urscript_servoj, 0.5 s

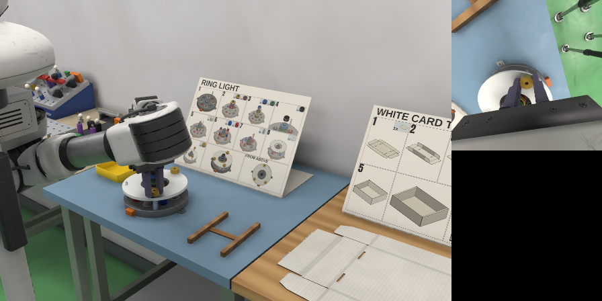R joints 79 108 -88 138 -77 78 159, 558 -51 76, 0 -1 -100, -98 19 0, 24. Torso joints 594. Base. Camera -219 -927 668, 72 58 -38, 62 -78 -2
servoj([1.3833, 1.8799, -1.5383, 2.4054, -1.3381, 1.3701, 2.7693])
rq_move(199)
set_torso([0.594])
set_base([0.000, 0.000, 0.0000])

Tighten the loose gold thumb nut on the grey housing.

servoj([1.3824, 1.8786, -1.5405, 2.4089, -1.3410, 1.3685, 2.7690])
rq_move(164)
